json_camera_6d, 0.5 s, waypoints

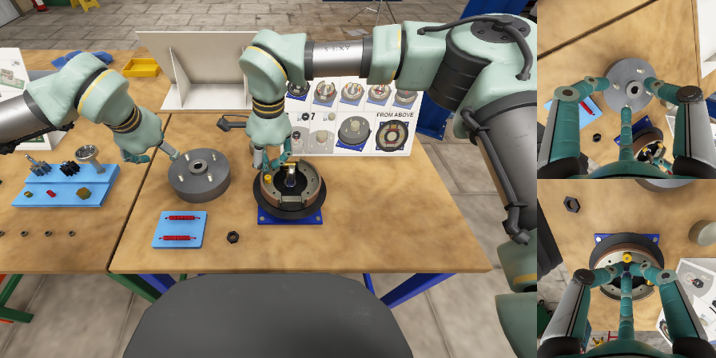R 0 -37 572, 0 63 78, 49 -68 55, 11, tips 0 -14 146, 12 7 147, -12 7 147. L -260 -69 574, -4 25 97, -8 -97 24, 56, tips 0 36 147, 31 -18 146, -31 -18 147. Base. Head 0 51. Camera 568, 0 -63 -78
{"right": {"position": [0.000, -0.037, 0.572], "rotation": [-0.871, -0.382, 0.310, 0.492, -0.677, 0.547], "gripper": 0.011, "thumb": [0.000, -0.014, 0.146], "index": [0.012, 0.007, 0.147], "middle": [-0.012, 0.007, 0.147]}, "left": {"position": [-0.260, -0.069, 0.574], "rotation": [-0.996, 0.068, -0.060, -0.081, -0.967, 0.243], "gripper": 0.056, "thumb": [0.000, 0.036, 0.147], "index": [0.031, -0.018, 0.146], "middle": [-0.031, -0.018, 0.147]}, "base": [0.000, 0.000, 0.000], "head": [-0.005, 0.884]}

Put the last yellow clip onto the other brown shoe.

{"right": {"position": [0.000, -0.038, 0.571], "rotation": [-0.871, -0.381, 0.311, 0.492, -0.676, 0.548], "gripper": 0.012, "thumb": [0.000, -0.013, 0.146], "index": [0.012, 0.007, 0.146], "middle": [-0.012, 0.007, 0.146]}, "left": {"position": [-0.260, -0.069, 0.576], "rotation": [-0.996, 0.068, -0.061, -0.081, -0.966, 0.244], "gripper": 0.056, "thumb": [0.000, 0.036, 0.147], "index": [0.031, -0.018, 0.147], "middle": [-0.031, -0.018, 0.147]}, "base": [0.000, 0.000, 0.000], "head": [-0.006, 0.884]}
